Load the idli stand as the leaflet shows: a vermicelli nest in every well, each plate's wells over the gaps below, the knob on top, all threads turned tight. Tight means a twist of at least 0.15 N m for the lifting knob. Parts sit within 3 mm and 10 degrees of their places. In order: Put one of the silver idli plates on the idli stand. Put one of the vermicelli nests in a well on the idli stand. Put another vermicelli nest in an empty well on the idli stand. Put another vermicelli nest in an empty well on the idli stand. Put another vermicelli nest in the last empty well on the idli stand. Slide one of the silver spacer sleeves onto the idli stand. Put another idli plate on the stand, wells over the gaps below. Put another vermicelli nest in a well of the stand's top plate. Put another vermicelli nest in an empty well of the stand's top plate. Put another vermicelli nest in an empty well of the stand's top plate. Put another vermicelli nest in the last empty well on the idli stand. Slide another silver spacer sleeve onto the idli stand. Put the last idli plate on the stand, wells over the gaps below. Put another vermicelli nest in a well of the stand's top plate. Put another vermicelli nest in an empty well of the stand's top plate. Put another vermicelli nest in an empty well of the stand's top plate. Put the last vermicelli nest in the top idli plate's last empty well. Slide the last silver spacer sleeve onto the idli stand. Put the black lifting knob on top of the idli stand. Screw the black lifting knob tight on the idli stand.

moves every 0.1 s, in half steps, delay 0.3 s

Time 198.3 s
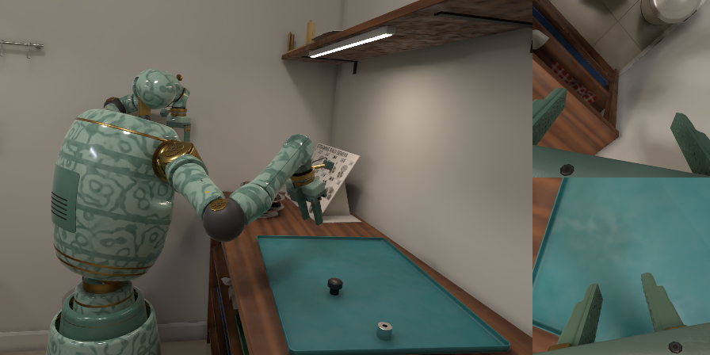C511 R541581512531592525561501421042e483564452 L411556666500600500428500569110e342519673

R535514390501506496500e466502488
R535512390501506496500e477504493
R535512390499508496500e487502496
R534512389499508496500e493494496
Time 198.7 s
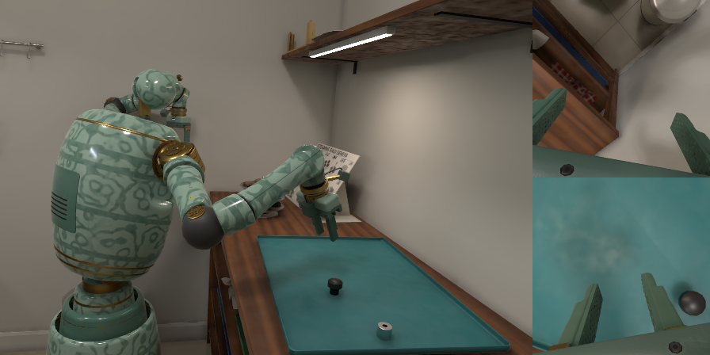C511 R548584489534590525557501418042e473568448 L411556666500600500428500569110e342519673

R534512389499508496500e499492498
R535512391502508494500e506492500
R533512391501508496500e516484501
R534512389499508496500e526482504
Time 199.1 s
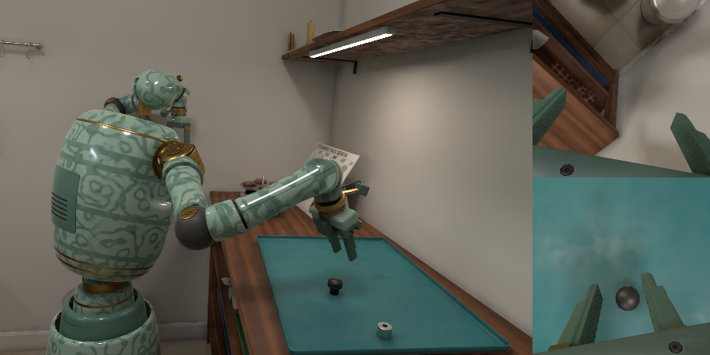C511 R555587466538589525553501415042e470568447 L411556666500600500428500569110e342519673

R535512391499508496500e533478508
R534518393499508496500e547474512
R531526399499508496500
R521540429
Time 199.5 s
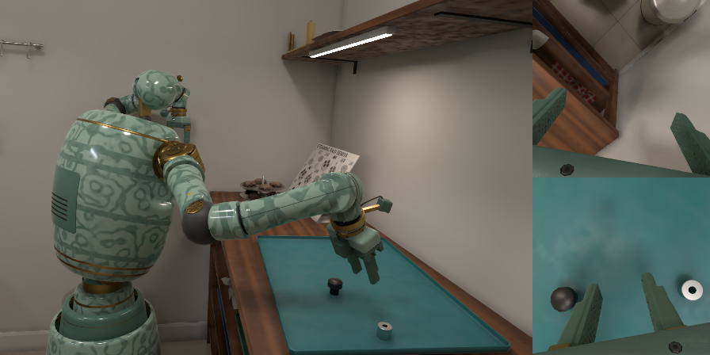C511 R563590444541588524549501413042e473565447 L411556666500600500428500569110e342519673

R512544462
R505528485
R502510494
hold
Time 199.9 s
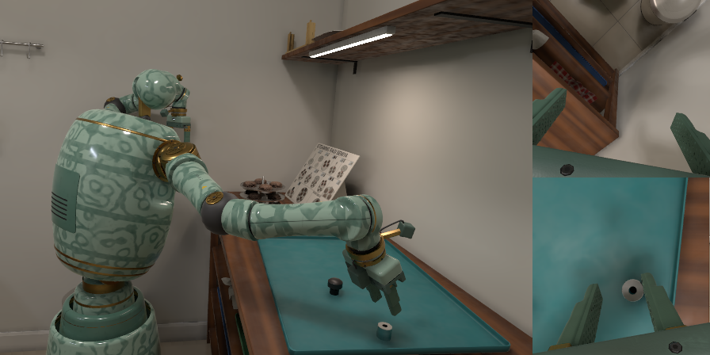C511 R568597427544587524546501411042e483560451 L411556666500600500428500569110e342519673

hold
R501512498
R501524498
R501528498501502498500
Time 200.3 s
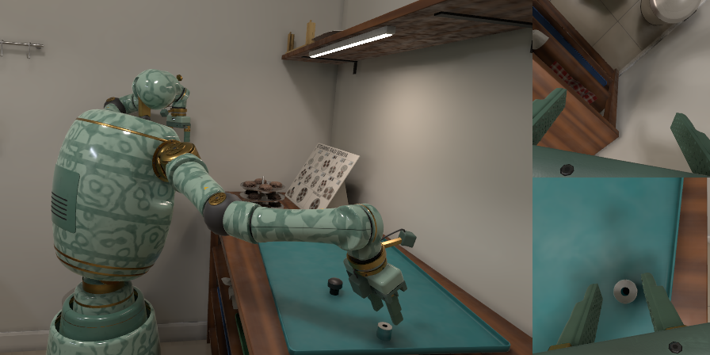C511 R568599426544587523545501411042e484561451 L411556666500600500428500569110e342519673

R500524500
R498522499
R500520500
hold
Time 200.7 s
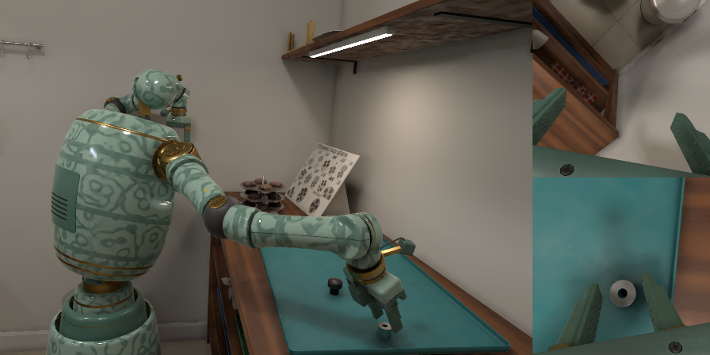C511 R569604425545586523545500410042e484563452 L411556666499600500428500569110e342519673

R500504500
hold
R498500499500500500480
hold
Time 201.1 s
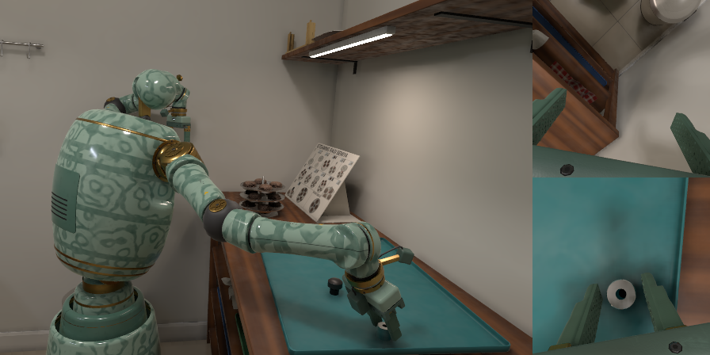C511 R569608425545586523545500410042e483565452 L411556666499600500428500569110e342519673

hold
R500498500
hold
R500498500500500500495
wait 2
R500474500e502496501
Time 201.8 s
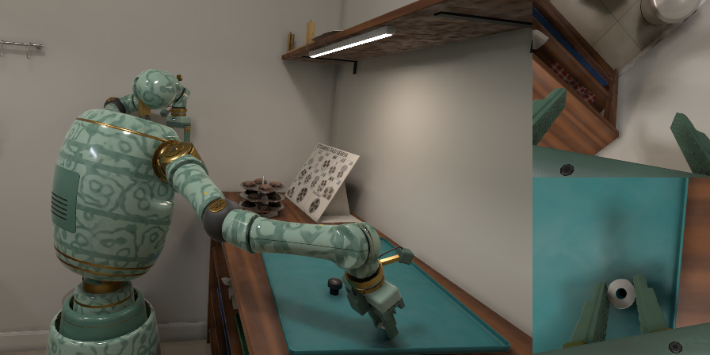C511 R569608425545586523545500410026e483565452 L411556666499600500428500569110e342519673

R498448508
R488434532500496500500
R480436559500494500500
R471454583500494500500
R466474598502492501500e453530488
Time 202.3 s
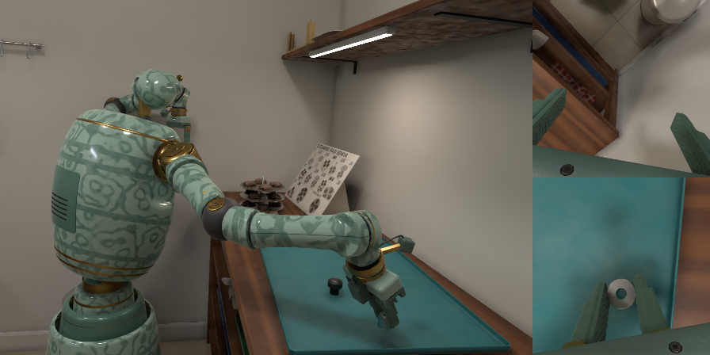C511 R568601427545586522545500411026e483564452 L411556666499600500428500569110e342519673

R464484606502490501500e460534494
R466486607502490501500e470526497
R463488608502490501500e475522499
R464486606504492501500e479518500
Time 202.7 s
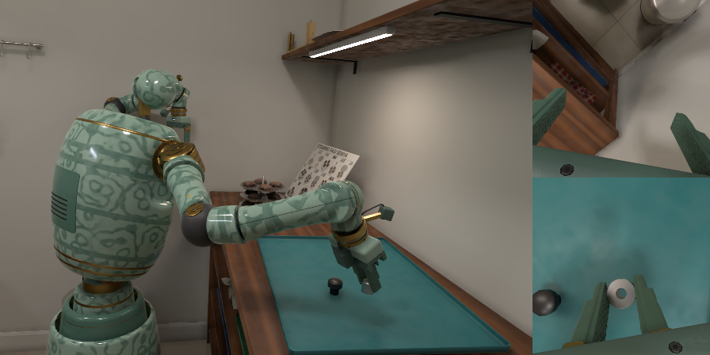C511 R562592444544586524549499413026e473566448 L411556666499600500428500569110e342519673

R464486604502492501500e489518503
R464486604502490501500e495512503
R466486607502490501500e505512506
R466486607502490501500e511506505
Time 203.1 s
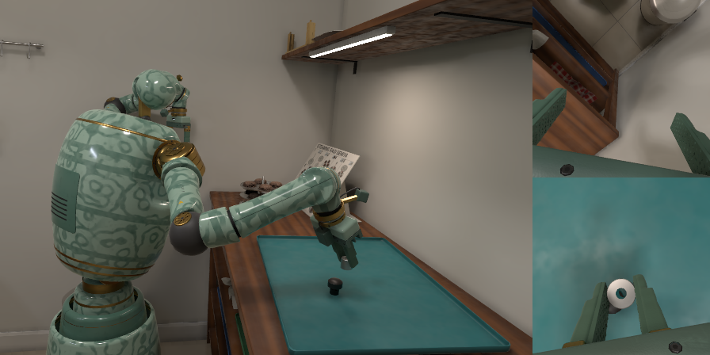C511 R555589467543586526554499416026e467571447 L411556666499600500428500569110e342519673

R464486606502492501500e519504508
R464486606502492501500e526502510
R464486606502490501500e534502512
R464486606502490501500e540494512
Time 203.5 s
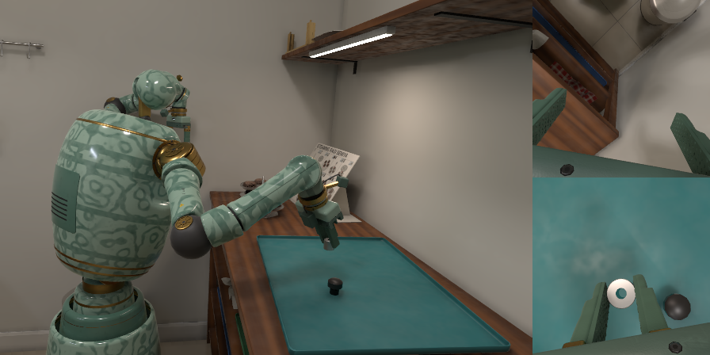C511 R548586489541587529559499419026e467574448 L411556666499600500428500569110e342519673

R466486605502492501500e548490514
R466484607502492501500e559482520
R464484606502490501500e563466521
R464486604502490501500e566452524
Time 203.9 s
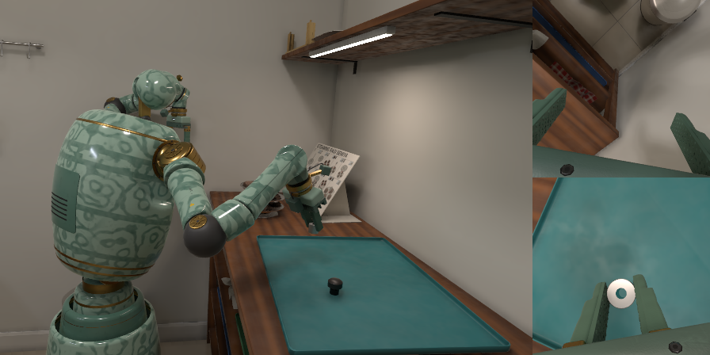C511 R540583511539586531563499423026e474573450 L411556666499600500428500569110e342519673

R464486604502492501500e570448530
R464486606502492501500
R464484604502490501500
R464484604502490501500
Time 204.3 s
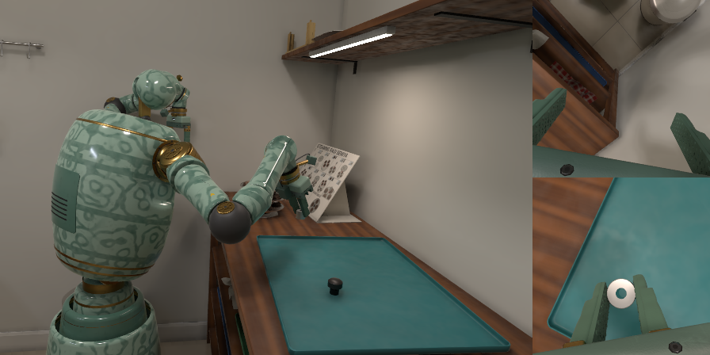C511 R533580533537587533568499427026e487566454 L411556666499600500428500569110e342519673

R464484606502492501500
R464486606502492501500
R464486606502490501500
R464486606502490501500
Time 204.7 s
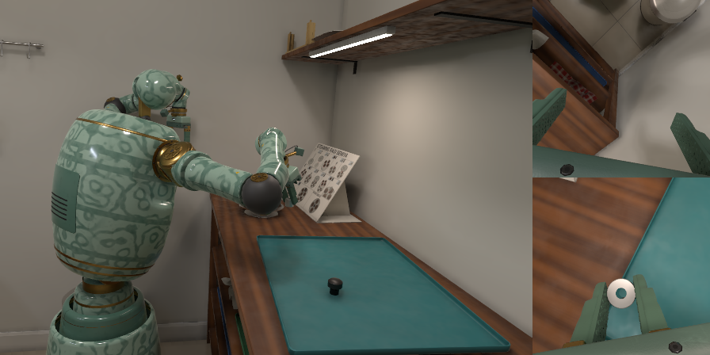C511 R526577555535587536572499431026e503552465 L411556666499600500428499569110e342519673

R464484604502492501500
R466484605502492501500
R466484607502490501500
R464484606502490501500
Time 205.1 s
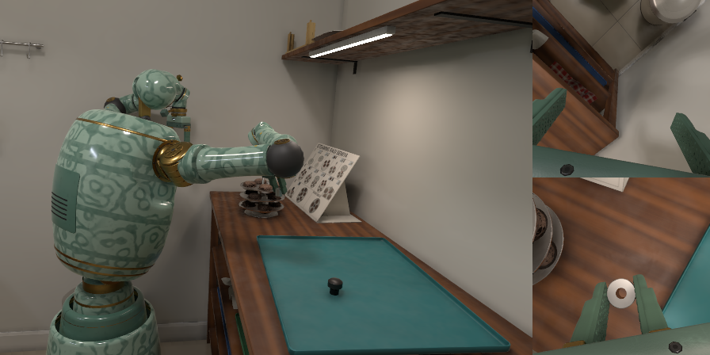C511 R518575578533587537576499435026e516534484 L411556666499600500428499569110e342519673

R464484606502492499500e502460611
R464484604502492499500
R466484605502492499500
R467484601502492501500
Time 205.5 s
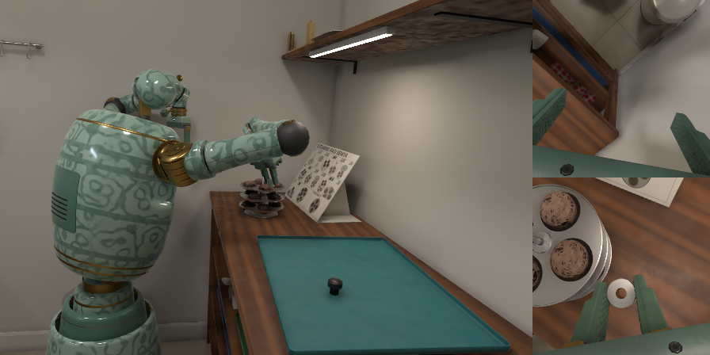C511 R511572600530587539580500440026e521523508 L411556666499600500428499569110e342519673

R473486584502492501500
R480488561
R488492534
hold
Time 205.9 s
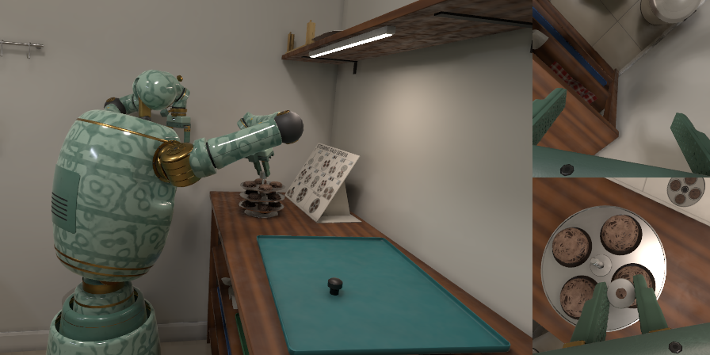C511 R504569621528587541583500444026e518518531 L411556666499600500428500569110e342519673

hold
hold
hold
R500500500
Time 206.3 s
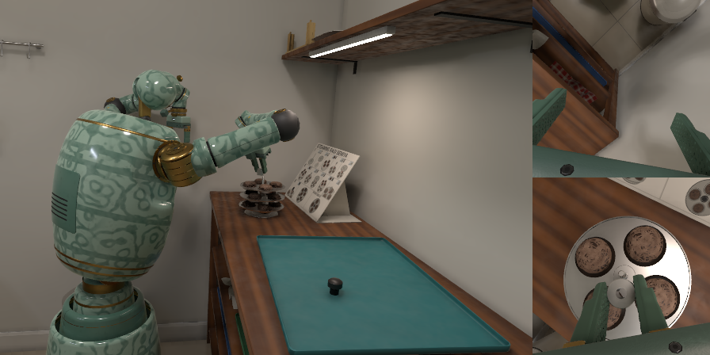C511 R502568627527587542584500445026e516517538 L411556666499600500428500569110e342519673

R503500503
R505500506
R504500507
R504500507
R506500508
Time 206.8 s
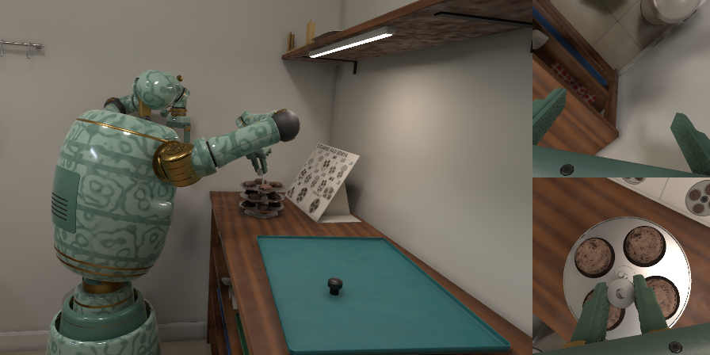C511 R503568627527586542584500445026e516517539 L411556666499600500428500569110e342519673

R506500508
R504500507
R504500507
R504500507
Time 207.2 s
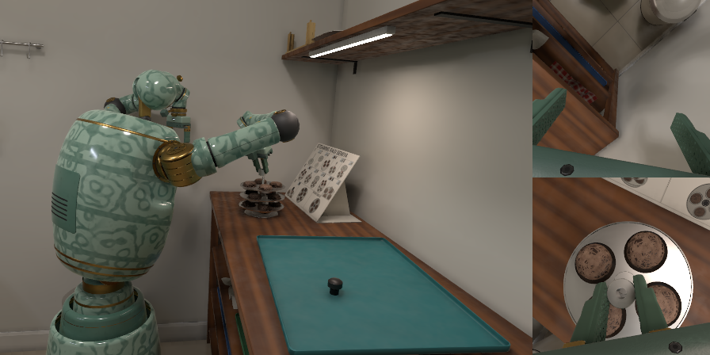C511 R504568629527587542584500445026e516518540 L411556666499600500428500569110e342519673

R504502507
R503504503
R500508500
R499510498
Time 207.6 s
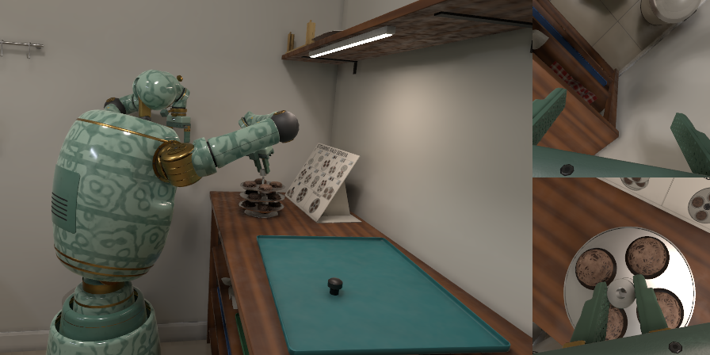C511 R505569631527587542584500445026e516518541 L411556666499600500428500569110e342519673

R498508499
R500504500
hold
hold
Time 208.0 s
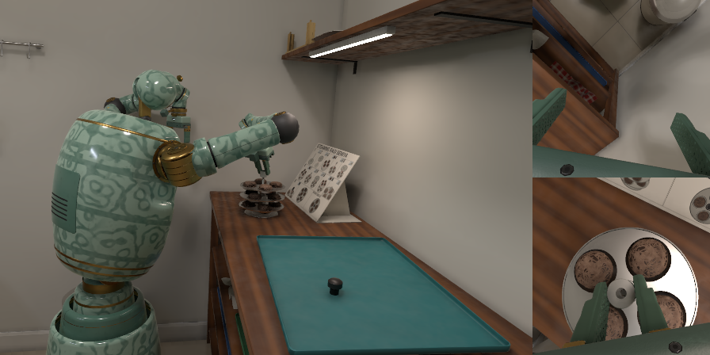C511 R505570632527586542584500445026e516519542 L411556666499600500428500569110e342519673

hold
hold
R499514498498498499500
R499528498
R498528499
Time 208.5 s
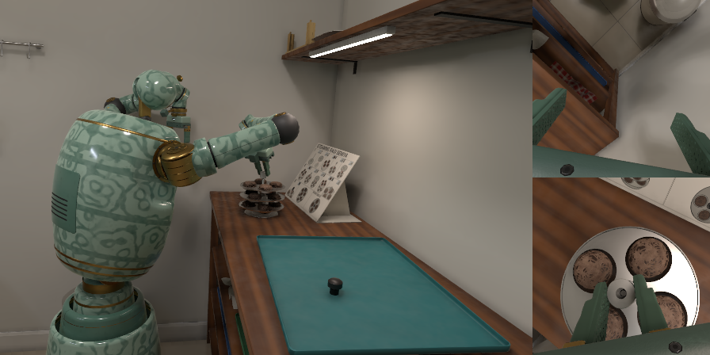C511 R505571632527587542584500445026e516519542 L411556666499600500428500569110e342519673

R499520498
R499516498
R501514498500500500511
R500508500
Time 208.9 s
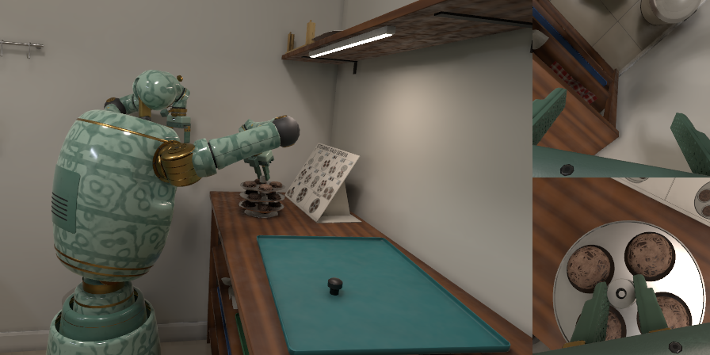C511 R505576632527587542584499446026e517521542 L411556666499600500428500569110e342519673

R498502499
hold
hold
hold
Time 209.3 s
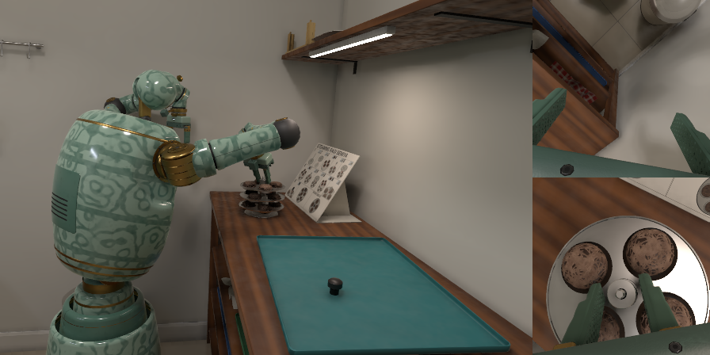C511 R505579632527587541584499446037e518523543 L411556666499600500428500569110e342519673

R493480489
R485460474e494470477
R473446450
R469446430500500500517
R487464412497500503500
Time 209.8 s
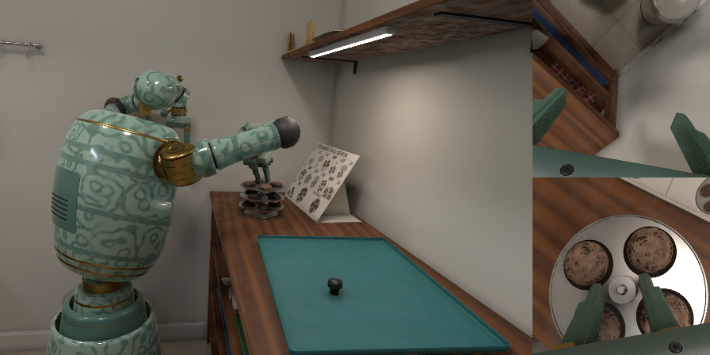C511 R504576630527587542584500446037e517522542 L411556666499600500428500569110e342519673

R509486400493502504500
R526506395490502505500
R532514395490500505500
R534516395489500507500
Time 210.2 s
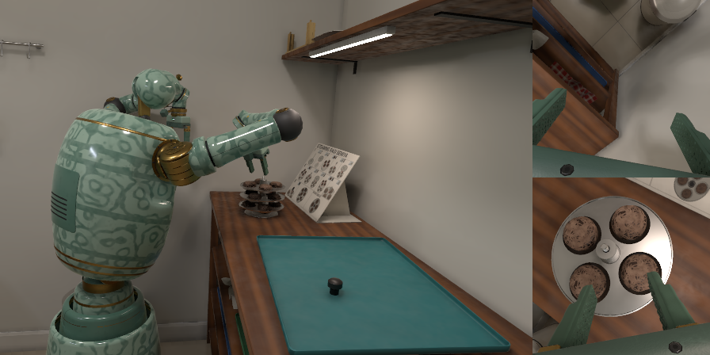C511 R500567615526587541584500446054e518516530 L411556666500600500428500569110e342519673

R536516396490500505500
R536516396490500505500
R536516396490500505500
R534518395489500507500
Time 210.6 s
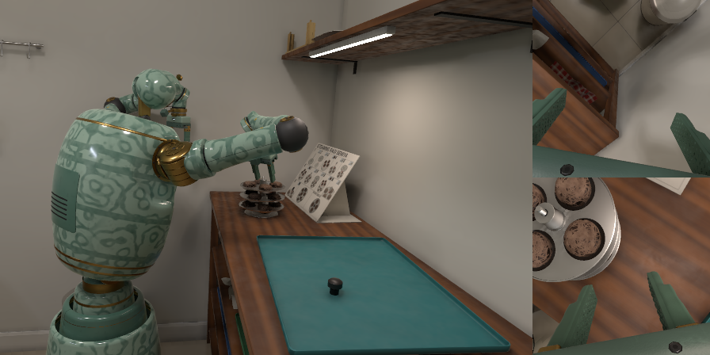C511 R507570593523591535584500446054e520521509 L411556666500600500428500569110e342519673

R536518396489502507500
R536516396490502505500
R535516398490500505500
R535518398488500505500
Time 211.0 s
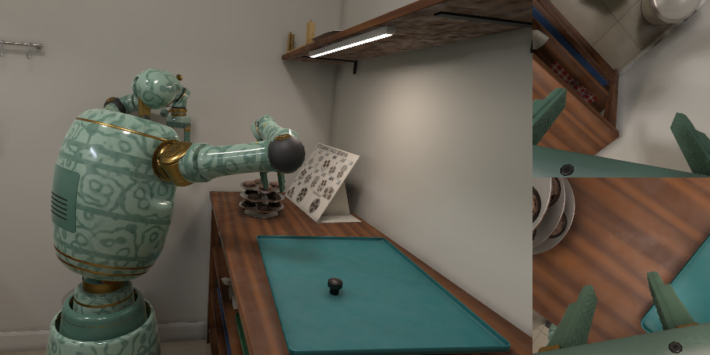C511 R515574571519594530584500446054e516531487 L411556666500600500428500569110e342519673

R536516396488502505500
R536516394490502505500
R536518394490500505500e449554453
R536516396488500505500e455544463
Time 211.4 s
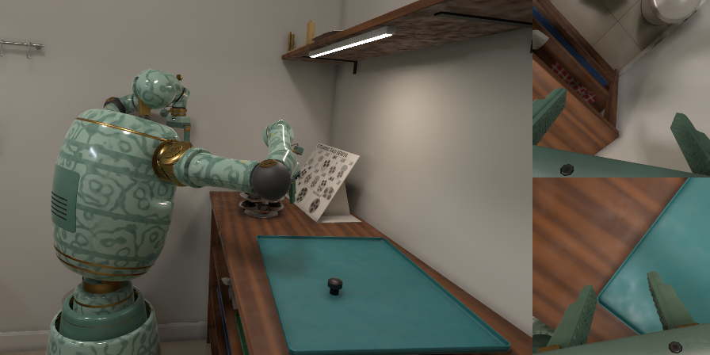C511 R522577550515596524584500446054e508545470 L411556666500600500428500569110e342519673

R536516396488500505500
R536516396490500505500
R536518394490502505500
R536518394488502507500
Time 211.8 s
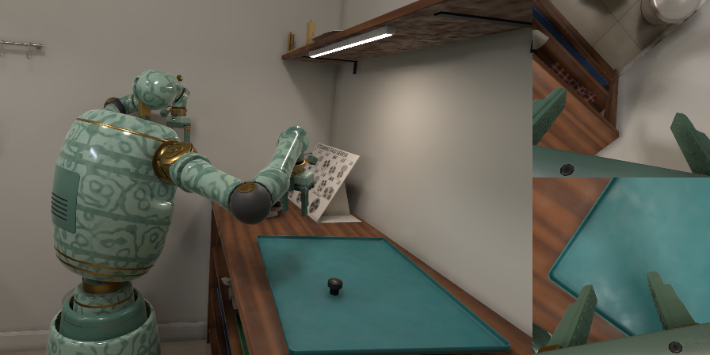C511 R530581528512598518584500446054e497556460 L411556666500600500428500569110e342519673

R536518396488500507500
R536516396490500505500
R536516396490500505500
R536516396488500505500
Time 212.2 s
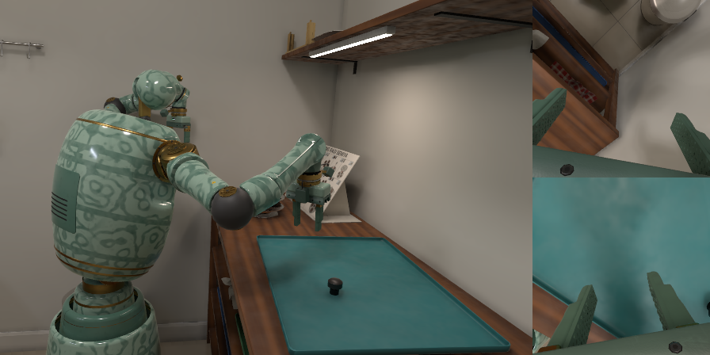C511 R537585506507599512584501445054e487558453 L411556666500600500428500569110e342519673

R536518396488500505500e488484492
R535524398491502503500e493492496
R530532407491502503500e500498500
R520542433493500502500e500504500
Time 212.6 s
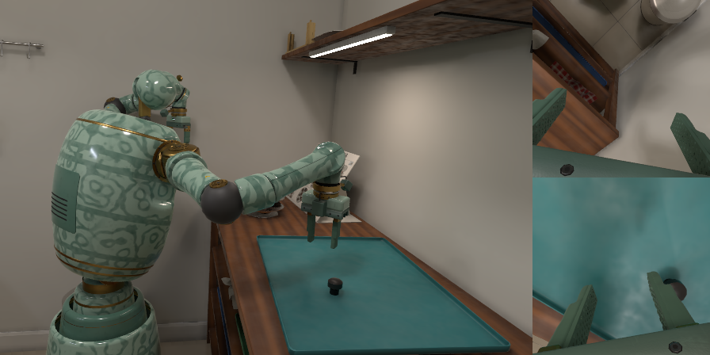C511 R545588485503600505584501446054e482554450 L411556666500600500428500569110e342519673

R510544466496500501500
R504530487
R502512494498500499500
hold
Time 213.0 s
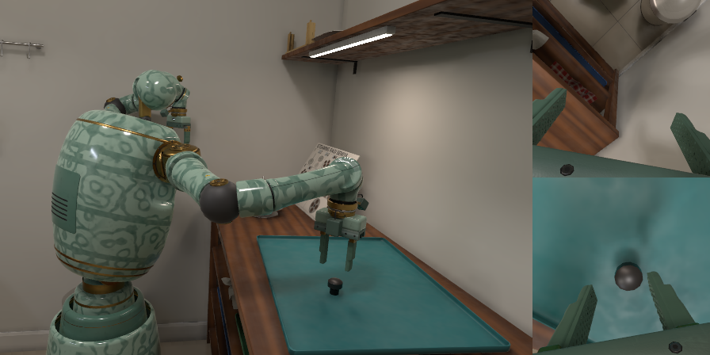C511 R550596469500600501584501445054e482553449 L411556666499600500428500569110e342519673

hold
R497510495500506500500
R498522493500512500500
R498528493500512500500
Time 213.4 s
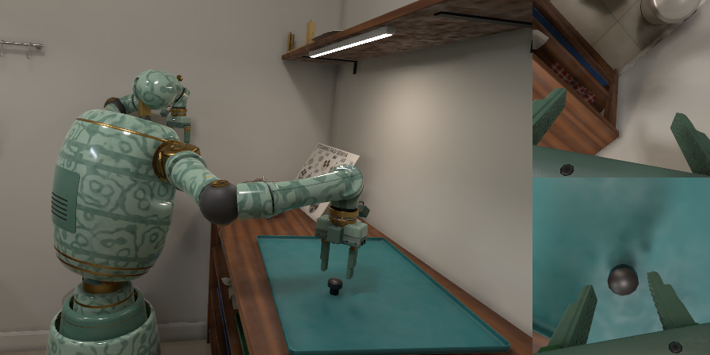C511 R550598468500600500584500445054e482554449 L411556666499600500428500569110e342519673

R499528498
R498526499
R498522499
R498512499
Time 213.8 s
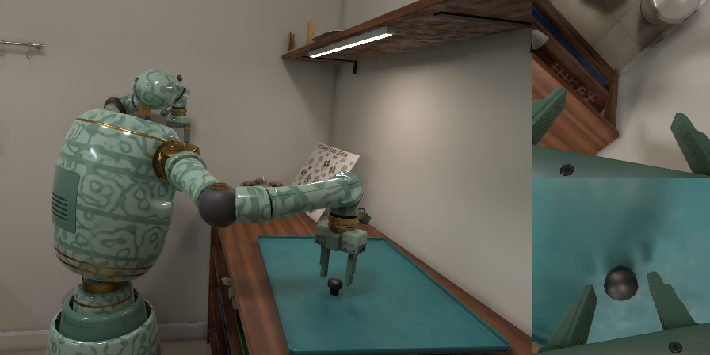C511 R550603467500600500580500439054e481556449 L411556666499600500428500569110e342519673

hold
hold
R500498500500500500460
R500500500500500500460
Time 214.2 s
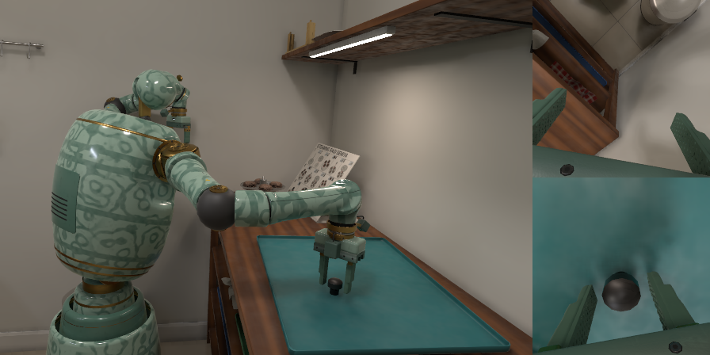C511 R550607467500600500580500439054e481557449 L411556666499600500428500569110e342519673

R500500500500500500460
R500500500500500500490
R501500498500500500490
R499500498500500500490e498508499
R498500499
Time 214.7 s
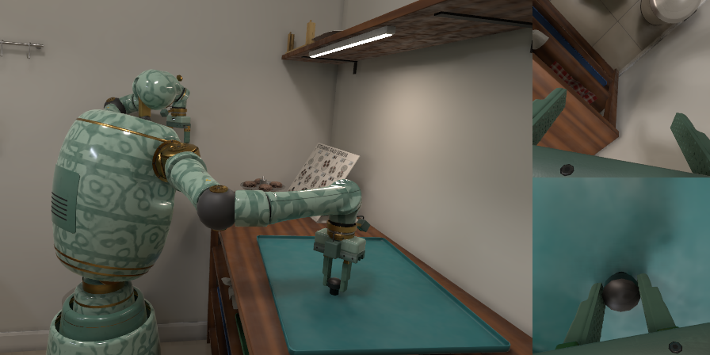C511 R550607467500600500580500439034e481557449 L411556666500600500428500569110e342519673

hold
hold
hold
hold
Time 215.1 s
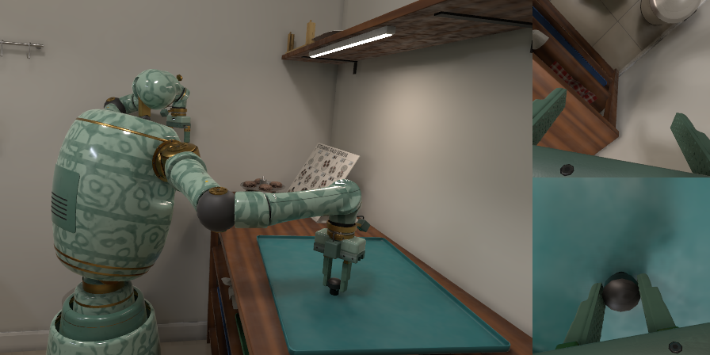C511 R550607467500600500580500439034e481558449 L411556666500600500428500569110e342519673

R499472502
R498446508500496500500
R492430533500484500500
R485432564500468500500e511474503
R477448589500454500500e517484507
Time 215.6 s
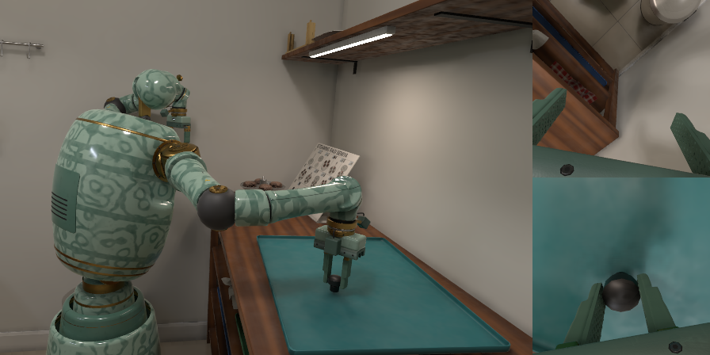C511 R550603467500600500580500440034e481557449 L411556666499600500428500569110e342519673

R473466603499448502500e522492511
R471474608501444502500
R471476610501444502500
R471476610502444501500
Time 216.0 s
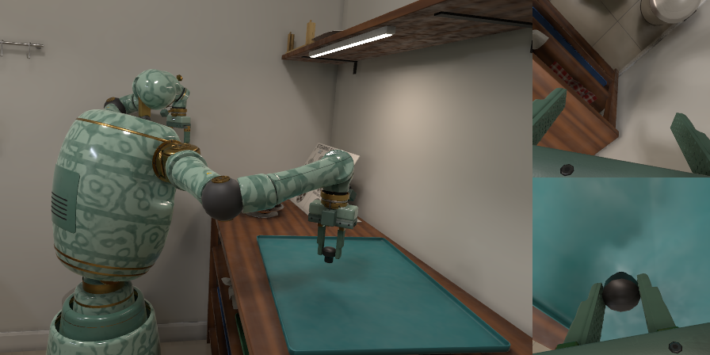C511 R546591482501600500592499462034e483552450 L411556666499600500428500569110e342519673

R468476612502442501500
R470476612502442501500
R471478610501444502500
R471478608501444502500
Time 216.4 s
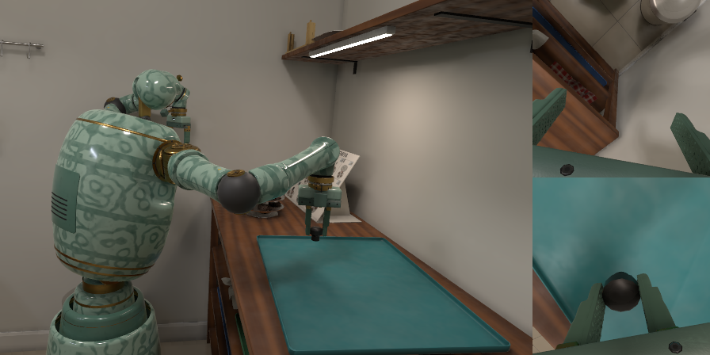C511 R540586505501600500600499502034e490549454 L411556666499600500428500569110e342519673

R471476610502444501500
R471476610502444501500
R471476608502444501500
R471476610500444500500e555478588
